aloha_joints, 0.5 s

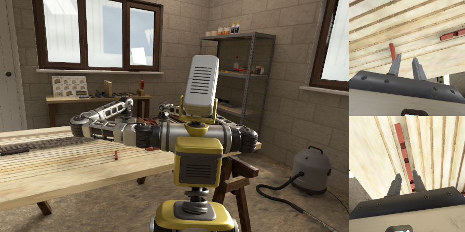R joints 94 -20 -87 45 -88 94 -55, 458 152 818, 0 0 -100, 86 50 -1, 30. L joints 98 83 -81 120 -81 104 38, 339 360 857, 0 0 -100, 0 -100 0, 30. Torso joints 232. Base. Camera -838 114 1312, 97 -2 -25, -1 -100 6
[1.704, 1.446, -1.422, 2.087, -1.419, 1.808, 0.663, 0.28, 1.644, -0.354, -1.520, 0.785, -1.538, 1.642, -0.955, 0.28, 0.232, 0.000, 0.000, 0.000]

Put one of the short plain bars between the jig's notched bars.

[1.704, 1.447, -1.422, 2.087, -1.418, 1.807, 0.662, 0.28, 1.642, -0.385, -1.525, 0.720, -1.545, 1.630, -0.991, 0.28, 0.232, 0.000, 0.000, 0.000]
